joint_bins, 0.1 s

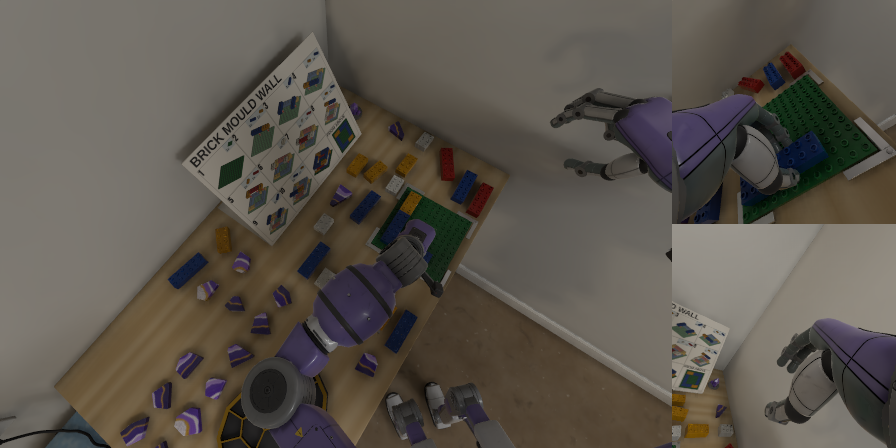R joints 121 52 -54 125 51 -82 55, 539 -137 398, 56 10 -82, 80 15 57, 48, tips 15 15 124, 24 78 125, 6 78 125, -10 40 66. L joints 96 36 -78 103 61 -58 19, 528 16 35, 1 0 -100, -66 75 0, 25, tips 15 -26 124, 24 -66 125, 6 -66 125, -10 -43 55. Torso joints 407. Base. Camera 370 236 769, 35 -7 -94, -26 -97 -2

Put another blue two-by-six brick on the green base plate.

128 128 128 128 128 128 128 128 128 128 128 128 128 128 128 128 128 128 128 128 128 128 128 127 128 129 127 28 128 128 128 128 128 128 128 128 128 128 128 128 128 128 128 128
